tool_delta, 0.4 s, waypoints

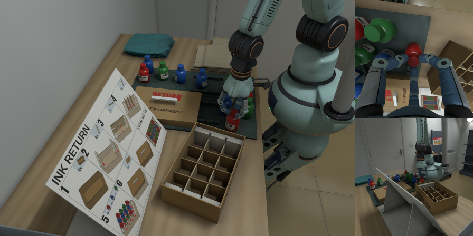R 190 638 695, 0 100 0, -56 0 -83, 27, tips 0 -22 146, 18 10 146, -19 11 147. Base. Camera 732, -1 69 72, 100 1 0

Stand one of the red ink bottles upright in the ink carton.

R500500502500500499481t500505499i495497498m507496498 B500500501
